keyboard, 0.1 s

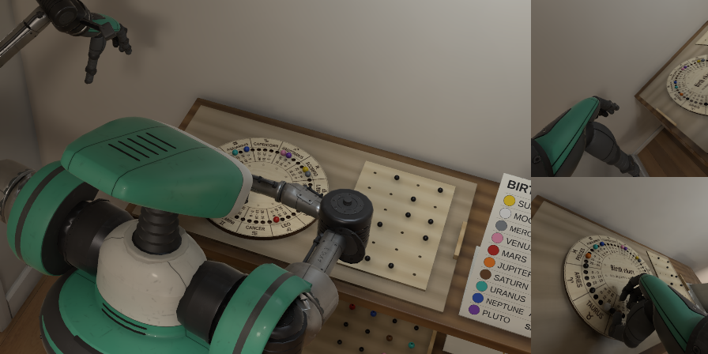R -15 1379 1249, 0 100 0, 79 0 61, 12, tips 18 28 107, 18 66 108, 6 43 74, -10 41 65, -22 40 58. L -262 1128 1394, 0 100 0, -53 0 -85, 96, tips 15 12 123, 21 -106 124, 4 -106 125, -13 -107 122, -28 -104 102. Base. Camera 1414, 4 72 69, 100 -5 0

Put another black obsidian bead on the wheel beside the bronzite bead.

R> d14 r3 s2 q1 x1
